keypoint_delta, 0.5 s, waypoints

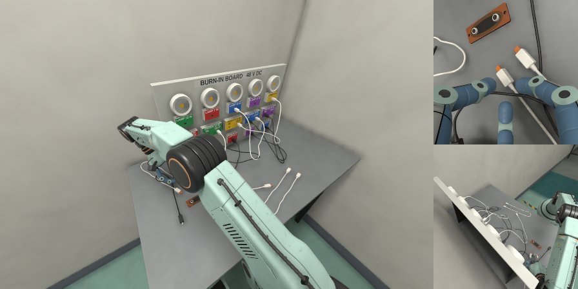R -169 494 397, 54 82 -19, -78 57 27, 26, tips 0 -21 147, 18 11 147, -18 10 146. Base. Head -31 39. Camera 1344, 0 63 78, 100 0 0

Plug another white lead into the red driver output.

R507500501505493493500500497t500500500i500500500m500500500 B500500500 E500500
